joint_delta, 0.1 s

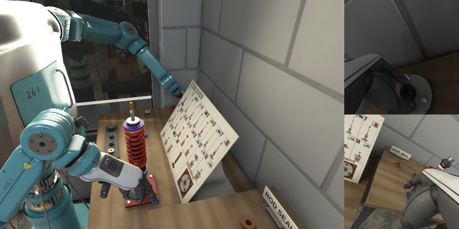R joints 17 17 -5 134 17 -102 23, 439 -220 920, 0 14 -99, 100 -4 0, 72, tips 15 -12 123, 16 105 124, 6 44 74. L joints 76 56 -118 69 32 -30 116, 537 504 728, 12 -12 -99, -70 -72 0, 26, tips 15 -18 124, 15 -75 126, 7 -43 75. Torso joints 303. Base. Camera 573 -535 1329, -10 85 -51, 99 12 0

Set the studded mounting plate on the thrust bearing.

R500500500500500500500499t500500500i500500500m500500500 L490492504487498502506499t500500500i500500500m500500500 B500500500
